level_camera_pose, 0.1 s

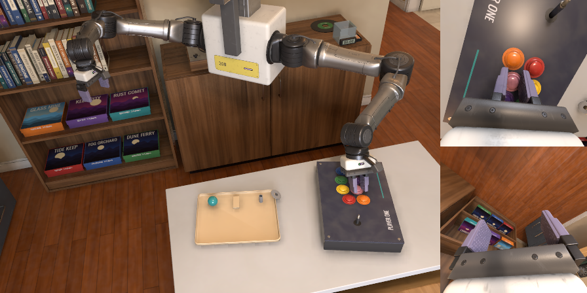R -546 770 1232, 1 100 -2, -43 -2 -90, 94. L 353 963 841, 5 89 -44, -99 0 -11, 23. Base. Camera 1860, -6 66 75, 100 10 0
R363692558501600498457498410094 L588741460505589456401500489023 B500500500

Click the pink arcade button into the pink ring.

R363693558 L588741460505590456401500489038
